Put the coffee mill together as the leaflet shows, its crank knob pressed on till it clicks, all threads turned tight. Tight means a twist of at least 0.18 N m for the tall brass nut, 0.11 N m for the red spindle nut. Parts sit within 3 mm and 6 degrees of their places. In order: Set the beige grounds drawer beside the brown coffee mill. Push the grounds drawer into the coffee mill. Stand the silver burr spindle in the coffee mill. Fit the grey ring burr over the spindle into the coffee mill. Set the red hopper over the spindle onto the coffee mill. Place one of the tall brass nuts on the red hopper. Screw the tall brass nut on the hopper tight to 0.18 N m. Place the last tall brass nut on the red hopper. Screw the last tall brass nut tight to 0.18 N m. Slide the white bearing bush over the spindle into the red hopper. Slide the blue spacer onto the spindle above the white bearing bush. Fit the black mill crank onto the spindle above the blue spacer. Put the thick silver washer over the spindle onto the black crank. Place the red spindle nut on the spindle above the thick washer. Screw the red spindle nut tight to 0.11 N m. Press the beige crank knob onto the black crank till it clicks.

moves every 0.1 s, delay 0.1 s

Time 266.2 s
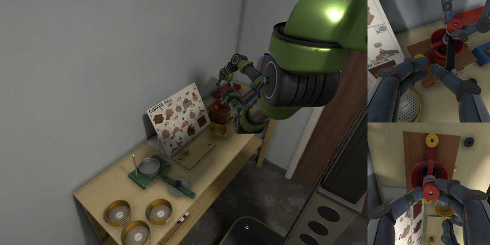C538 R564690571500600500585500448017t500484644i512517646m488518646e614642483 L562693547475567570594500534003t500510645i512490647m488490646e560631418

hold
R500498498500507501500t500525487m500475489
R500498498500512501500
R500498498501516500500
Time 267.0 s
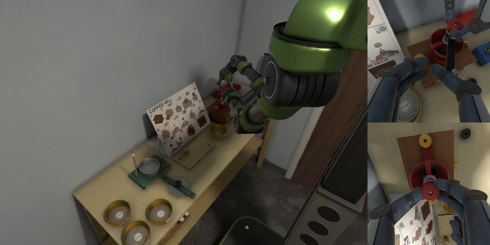C538 R564690571500600500573500432017t500484644i512517646m488518646e614642481 L562693547475567570594500534003t500511646i512490647m488490646e560631418

hold
Rt500520491i500481492m500481492 L501492491t500503500
Rt500507498i500493498m500493498 L500484480
Rt500499500i500501500m500501500 L496477466499498499500
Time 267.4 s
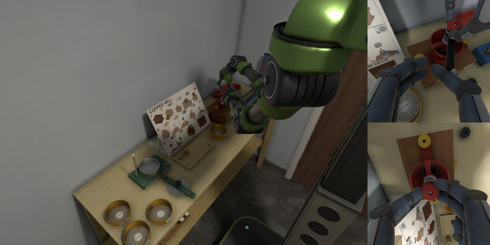C538 R564690571500600500572500431017t500483644i512517646m488518646e614643481 L562692546475567570594500534004t500511645i512490647m488490646e560632417

Rt500498500i500502500m500502500 L490474455499496498500t500500501
Rt500498499i500503500m500503500 L481477447498493497500t500498500
R501498498t500497500i500504500m500504500 L474481443498490496500
Rt500489501i500511500m500510500 L470485442497488496500
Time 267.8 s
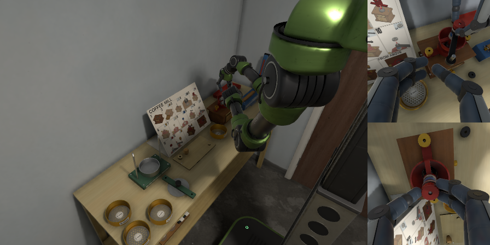C538 R564690571500600501572500430023t500480644i512520647m488520646e614643481 L559684533474568568593498537005t500513646i512490647m488490646e559642401

R501497499t500490501i500509500 L469486442497488495500
R500487499m500506500 L468487442497488495500
R498478496 L468487442497487495500
R490477482504497503500 L468487441497487495500
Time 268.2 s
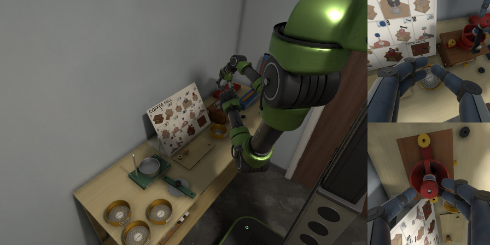C538 R564689571500600500572500430041t500471645i512529647m488529646e614643481 L548679513469572562587494550004t500512646i512490647m488490646e558649383

R481485466509493506500t500499500 L468488441497487495500
R472497452513489509500 L468489441497488495500
R468505446514488510500 L468489441497488495500
R466511443513487510500 L468490441497488495500
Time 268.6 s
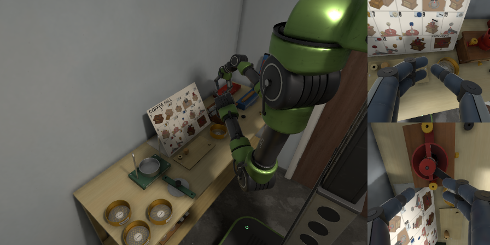C538 R558683563494599509576511436043t500469645i512530647m488530646e616646471 L536675492465576554578491562004t500512646i512490647m488490646e558652368

R466514444512487509500 L468491441496487495500
R466517445509487508500 L468493442496487495500
R466518445507487506500 L467493442496487496500
R466520446504487504500 L467494442497487496500
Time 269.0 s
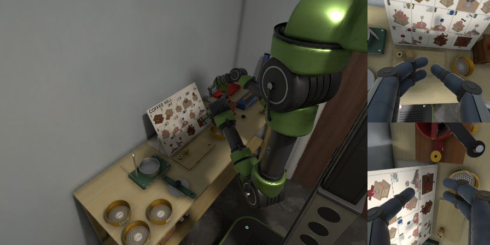C538 R546687543481596522583528451043t500469645i512530647m488530646e623651455 L524671472463581546567489573004t500512646i512490647m488490646e562652355

R466521446501488503500 L468494441497487495500
R466522447499488501500 L468494441497488495500
R466523447499487500500 L468494441496488495500
R466524448498487499500 L468495442496487495500
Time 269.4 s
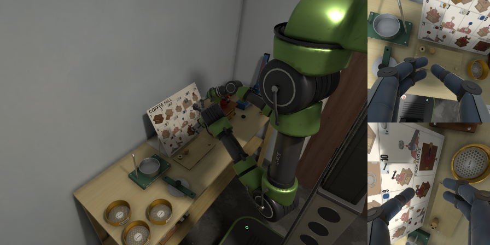C538 R533695525474594522588532465043t500469645i512530647m488530646e626652448 L513669451462584538555488583004t500512646i512490647m488490646e568651346

R466525448497487497500 L468496442496487495500
R466526449496488494500 L467496442496487495500
R466526450496488492500 L467497441496488495500
R467528450495488489500 L467498441496488495500
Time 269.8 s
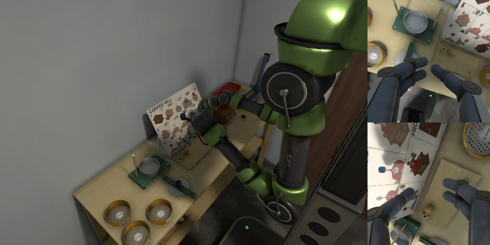C538 R520704506475596515594527479043t500469645i512530647m488530646e623652448 L501667431462588528541488591004t500512646i512490647m488490646e575650345

R467529451494488487500 L467499441497487495500
R468529453493489486500 L467499441497487495500
R470527456494490487500 L467500441496487495500
R476522464495492489500 L468501441496488495500
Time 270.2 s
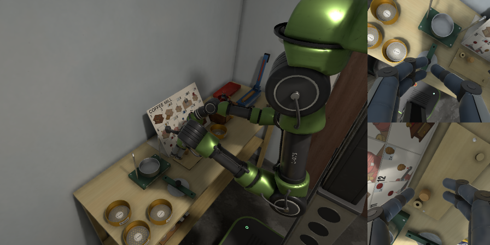C538 R508715489489599506599512491043t500469645i512530647m488530646e611650452 L489667410465591520526489596004t500512646i512490647m488490646e578650352

R483516474496494492500 L470501445496488495500
R491508485 L479500461
L490500480
hold
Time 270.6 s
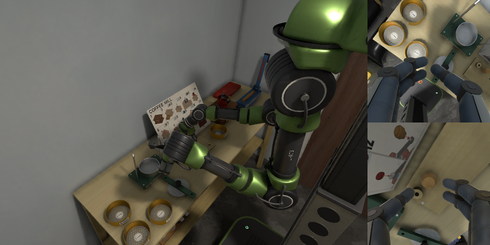C538 R501722479500600500600500499043t500469645i512530647m488530646e599646453 L478667391468594512512492599004t500512646i512490647m488490646e572651357

hold
hold
hold
hold
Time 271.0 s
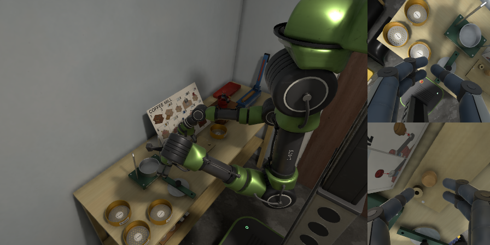C538 R501722478500600500600500499043t500469645i512530647m488530646e599646453 L478667390468594511512492599004t500512646i512490647m488490646e572652358

R501500501
L501500501
hold
hold
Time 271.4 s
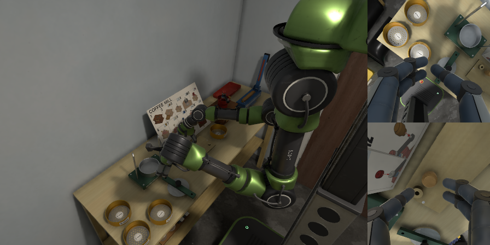C538 R501722479500600500600500499043t500469645i512530647m488530646e599646453 L477667390468594511512492599004t500512646i512490647m488490646e572652358

hold
hold
R501510501500499499500 L491500482499496499500
R501520502 L482500466498492497500
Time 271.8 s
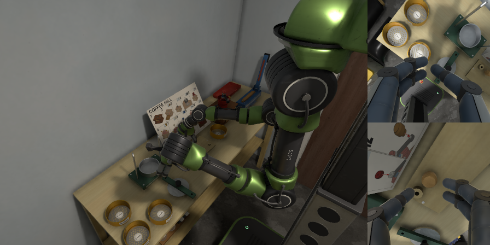C538 R501722479500600500600500499043t500469645i512530647m488530646e599646453 L477668390468594511511493599004t500512646i512490647m488490646e572652358

R501526502 L479500461498492497500
R501524501 L483500470498494497500
R501515500 L491499482499496498500
hold
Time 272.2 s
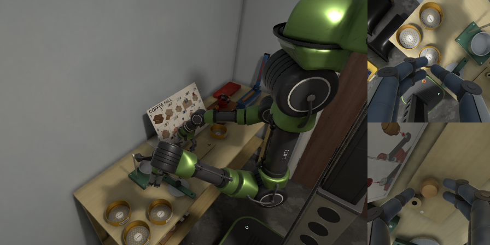C538 R501731479501600500600499500043t500469645i512530647m488530646e596644454 L470668378471595506503494600004t500512646i512490647m488490646e565652359

R502501500
hold
hold
hold
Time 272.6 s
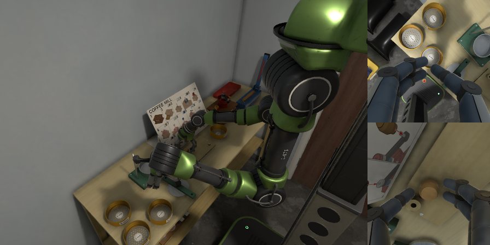C538 R501732479501600500600499500043t500469645i512530647m488530646e595644455 L470668377471596506501494600004t500512646i512490647m488490646e564652359

hold
R500499499t500508500i500492500m500492500
R500499499t500511500i500488500m500488500
Rt500511500i500488500m500488500
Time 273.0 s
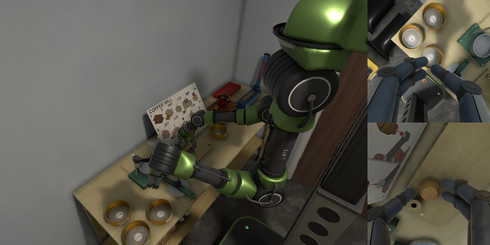C538 R501732479501600500600499500036t500473645i512526647m488526647e595644455 L470668377471596506501494600004t500512646i512490647m488490646e564652359

Rt500511500i500489500m500489500
Rt500503499i500498499m500498499
Rt500509496i500494497m500494497
Rt500514493i500489495m500489495
hold
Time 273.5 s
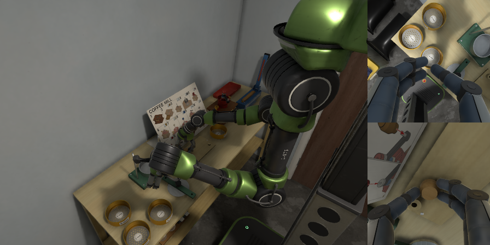C538 R501732479501600500600499500025t500479645i512520647m488520647e595644455 L470668377471596506501494600004t500512646i512490647m488490646e564652359

Rt500514495i500487496m500487496
R502498501500500501500
R506490505501500502500
R512480511502500505500
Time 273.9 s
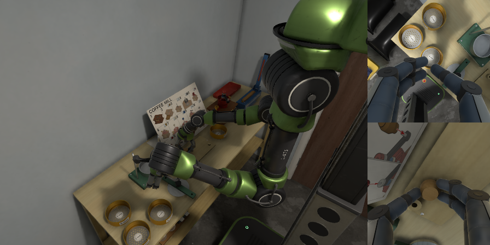C538 R501731479500600500600500500023t500480644i512520646m488520646e595644455 L470668377471596506501494600004t500512646i512490647m488490646e564652359

R522469520505500509500
R532463528506500512500
R538460534508500514500
R541460537508500514500 L502499500
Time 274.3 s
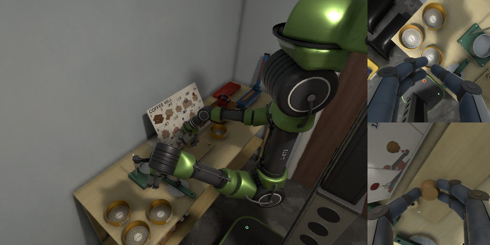C538 R507723485491600505600509500023t500480644i512520646m488520646e608649452 L470668377471596506501494600004t500512646i512490647m488490646e564652359

R541460538508500512500
R540461539507501509500
R540462540506501506500
R540464540506501503500
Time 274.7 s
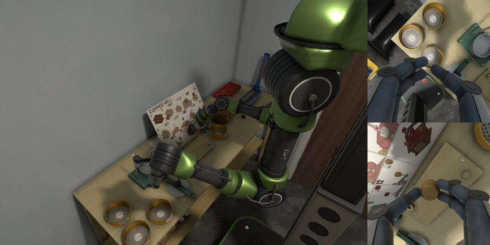C538 R521708499476596514597524502023t500480644i512520646m488520646e625652447 L470668377471596506501494600004t500512646i512490647m488490646e564652359

R541465541505501500500
R541466541505501498500
R541466541504501496500
R541467541503501495500
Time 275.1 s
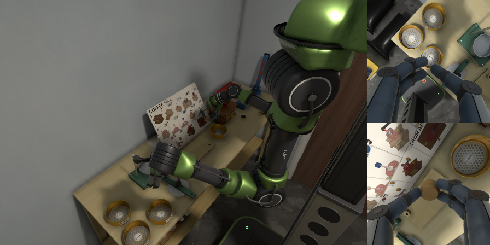C538 R535696513474595520597526502023t500480644i512520646m488520646e630652445 L470668377471596506501494600004t500512646i512490647m488490646e564652359

R541468542500501493500
R542469544497501491500
R542471545493501489500
R542472546490501487500
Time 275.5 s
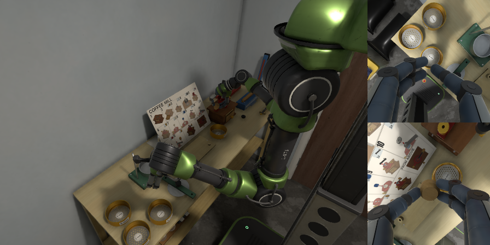C538 R549685528481596521598519501023t500480644i512520646m488520646e628652449 L470668377471596506501494600004t500512646i512490647m488490646e564652359

R541475545488500486500
R539477542487500485500
R532481533489500487500
R524485524492501490500
